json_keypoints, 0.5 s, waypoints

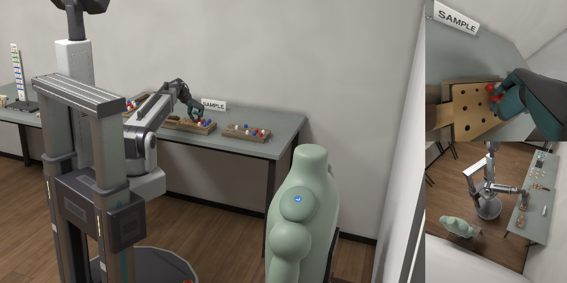R 630 223 835, 1 0 -100, 91 -42 1, 0, tips 15 38 120, 16 63 122, 7 32 70, -8 29 64, -17 31 57. Base. Camera -931 -1347 1673, 67 62 -40, 69 -73 2
{"arm": {"points": [628.9, 222.6, 954.8, 620.7, 227.0, 834.7, 638.9, 218.7, 834.9], "thumb": [14.6, 38.1, 120.3], "index": [15.6, 63.1, 122.2], "middle": [6.7, 32.2, 70.3], "ring": [-7.6, 28.6, 64.4], "little": [-16.9, 30.6, 56.6]}, "base": [0.0, 0.0, 0.000]}

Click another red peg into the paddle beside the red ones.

{"arm": {"points": [628.6, 222.7, 948.5, 619.8, 227.2, 828.5, 637.9, 218.8, 828.5], "thumb": [14.8, 37.1, 120.2], "index": [15.6, 64.3, 122.3], "middle": [6.6, 32.1, 70.9], "ring": [-7.6, 28.6, 65.4], "little": [-16.5, 30.5, 57.2]}, "base": [0.1, 0.0, 0.000]}
